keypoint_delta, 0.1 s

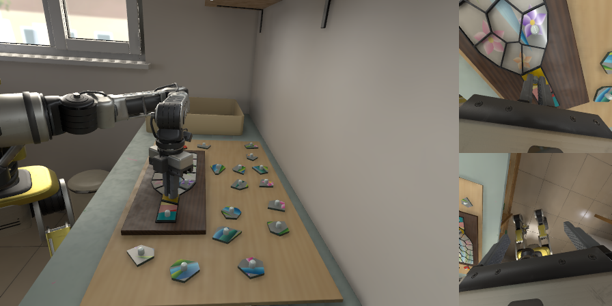R -505 99 283, 0 100 0, -80 0 -60, 110. L -130 386 610, 0 100 -1, 83 0 -56, 11. Base. Camera 431, 3 39 92, 100 -7 0

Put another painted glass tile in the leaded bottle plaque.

R500500500 L500501500509500494491500506 B500500500
